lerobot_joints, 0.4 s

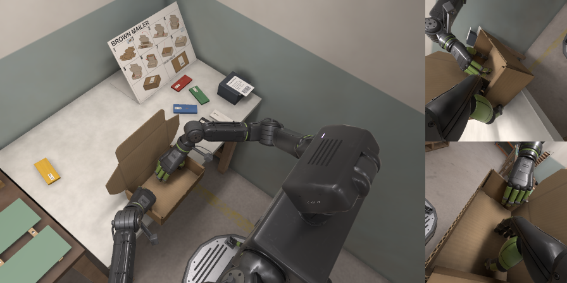R joints 41 27 -53 90 66 -66 -40, 464 -52 819, 7 -4 -100, 14 99 -3, 66, tips 15 7 124, 21 87 125, 4 88 125, -13 87 122, -27 88 109. L joints 41 47 -63 104 67 -45 -51, 463 122 829, 40 1 -92, -2 100 0, 16, tips 16 -34 122, 21 -65 124, 4 -64 124, -12 -62 121, -27 -65 109. Torso joints 451. Base. Camera 123 365 1883, 24 -50 -83, -80 -59 13
{"right_j1.pos": 40.7, "right_j2.pos": 27.2, "right_j3.pos": -53.5, "right_j4.pos": 90.5, "right_j5.pos": 65.6, "right_j6.pos": -66.1, "right_j7.pos": -39.7, "right_grip.pos": 68, "right_thumb_x.pos": 14.7, "right_thumb_y.pos": 6.6, "right_thumb_z.pos": 124.3, "right_index_x.pos": 21.0, "right_index_y.pos": 86.9, "right_index_z.pos": 125.3, "right_middle_x.pos": 4.2, "right_middle_y.pos": 87.7, "right_middle_z.pos": 125.2, "right_ring_x.pos": -12.8, "right_ring_y.pos": 87.5, "right_ring_z.pos": 121.6, "right_little_x.pos": -27.1, "right_little_y.pos": 88.4, "right_little_z.pos": 109.4, "left_j1.pos": 41.0, "left_j2.pos": 46.7, "left_j3.pos": -62.8, "left_j4.pos": 104.1, "left_j5.pos": 66.8, "left_j6.pos": -45.1, "left_j7.pos": -50.7, "left_grip.pos": 16, "left_thumb_x.pos": 15.9, "left_thumb_y.pos": -34.1, "left_thumb_z.pos": 122.3, "left_index_x.pos": 21.1, "left_index_y.pos": -65.4, "left_index_z.pos": 124.5, "left_middle_x.pos": 4.2, "left_middle_y.pos": -63.9, "left_middle_z.pos": 123.5, "left_ring_x.pos": -12.5, "left_ring_y.pos": -62.4, "left_ring_z.pos": 120.5, "left_little_x.pos": -27.1, "left_little_y.pos": -65.4, "left_little_z.pos": 109.0, "t1.pos": 451.4, "forward.pos": 0.0, "left.pos": 0.0, "turn_left.pos": 0.0}

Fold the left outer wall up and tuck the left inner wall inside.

{"right_j1.pos": 40.8, "right_j2.pos": 27.1, "right_j3.pos": -54.6, "right_j4.pos": 89.7, "right_j5.pos": 64.3, "right_j6.pos": -67.0, "right_j7.pos": -39.6, "right_grip.pos": 53, "right_thumb_x.pos": 14.8, "right_thumb_y.pos": 6.4, "right_thumb_z.pos": 124.6, "right_index_x.pos": 22.3, "right_index_y.pos": 77.5, "right_index_z.pos": 125.6, "right_middle_x.pos": 4.2, "right_middle_y.pos": 87.8, "right_middle_z.pos": 125.2, "right_ring_x.pos": -12.7, "right_ring_y.pos": 87.2, "right_ring_z.pos": 121.5, "right_little_x.pos": -27.7, "right_little_y.pos": 89.7, "right_little_z.pos": 108.8, "left_j1.pos": 39.5, "left_j2.pos": 48.3, "left_j3.pos": -61.8, "left_j4.pos": 103.3, "left_j5.pos": 71.8, "left_j6.pos": -41.9, "left_j7.pos": -54.7, "left_grip.pos": 1, "left_thumb_x.pos": 17.9, "left_thumb_y.pos": -57.1, "left_thumb_z.pos": 113.3, "left_index_x.pos": 20.1, "left_index_y.pos": -50.4, "left_index_z.pos": 120.5, "left_middle_x.pos": 4.1, "left_middle_y.pos": -51.4, "left_middle_z.pos": 120.3, "left_ring_x.pos": -12.0, "left_ring_y.pos": -58.7, "left_ring_z.pos": 119.4, "left_little_x.pos": -27.1, "left_little_y.pos": -62.4, "left_little_z.pos": 109.0, "t1.pos": 451.0, "forward.pos": 0.0, "left.pos": 0.0, "turn_left.pos": 0.0}
